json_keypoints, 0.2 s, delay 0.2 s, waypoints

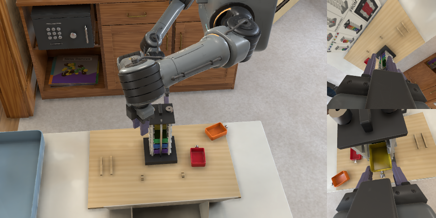R 239 -7 161, 0 64 -77, 100 0 -1, 57. L 318 195 299, 0 0 -100, 55 -83 0, 32. Base. Camera 352 1223 1449, -8 -69 -72, -100 9 1
{"right": {"points": [239.0, -84.0, 252.5, 200.0, -6.8, 160.9, 277.0, -7.1, 160.2]}, "left": {"points": [317.9, 194.5, 419.4, 332.6, 173.1, 299.4, 303.8, 216.3, 299.4]}, "base": [0.0, 0.0, 0.000]}

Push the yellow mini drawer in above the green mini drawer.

{"right": {"points": [238.2, -69.7, 252.1, 205.2, 8.1, 160.5, 272.5, 7.8, 160.7]}, "left": {"points": [316.9, 194.0, 419.5, 332.0, 172.8, 299.5, 303.2, 216.0, 299.5]}, "base": [-0.2, 0.4, 0.000]}
